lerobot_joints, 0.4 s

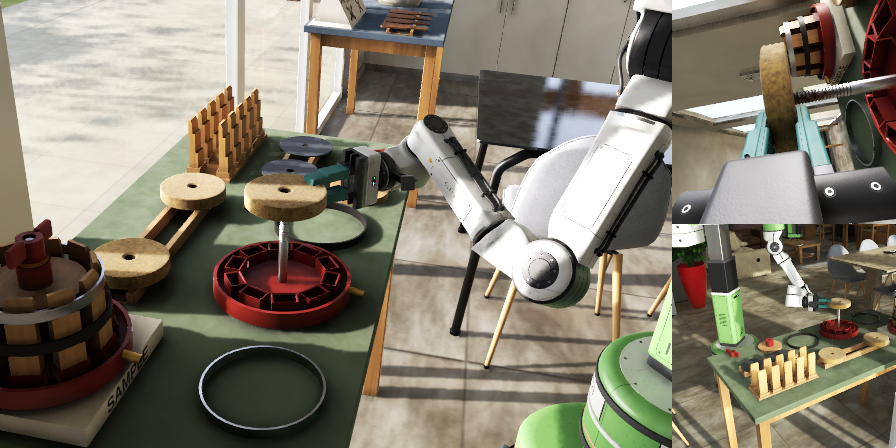R joints -19 30 94 121 59 -96 25, 755 -292 183, 99 10 -2, -2 0 -100, 26. Torso joints 460. Base. Camera 1296 647 692, -47 -75 -47, -86 50 7
{"j1.pos": -19.4, "j2.pos": 29.6, "j3.pos": 94.1, "j4.pos": 121.1, "j5.pos": 58.9, "j6.pos": -96.0, "j7.pos": 25.0, "grip.pos": 27, "t1.pos": 460.0, "forward.pos": 0.0, "left.pos": 0.0, "turn_left.pos": 0.0}

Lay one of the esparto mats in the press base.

{"j1.pos": -22.0, "j2.pos": 27.3, "j3.pos": 99.4, "j4.pos": 112.5, "j5.pos": 61.8, "j6.pos": -92.7, "j7.pos": 15.9, "grip.pos": 0, "t1.pos": 460.1, "forward.pos": 0.0, "left.pos": -0.1, "turn_left.pos": 0.0}
